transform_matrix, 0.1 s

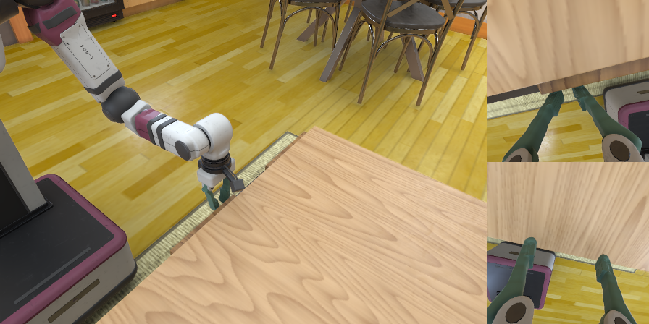R 463 -213 203, 0 0 -100, -1 -100 0, 100. L 398 347 123, 9 0 -100, 1 -100 0, 17. Camera 759 -60 751, -44 60 -67, 78 62 5
right matrix: 1.000 -0.006 0.003 0.463 -0.006 -1.000 0.001 -0.213 0.003 -0.001 -1.000 0.203; gripper: 0.100
left matrix: 0.996 0.006 0.089 0.398 0.006 -1.000 -0.002 0.347 0.089 0.002 -0.996 0.123; gripper: 0.017

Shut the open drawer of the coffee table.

right matrix: 1.000 -0.005 0.001 0.463 -0.005 -1.000 0.001 -0.213 0.001 -0.001 -1.000 0.202
left matrix: 0.994 0.005 0.110 0.412 0.005 -1.000 -0.003 0.347 0.110 0.003 -0.994 0.125
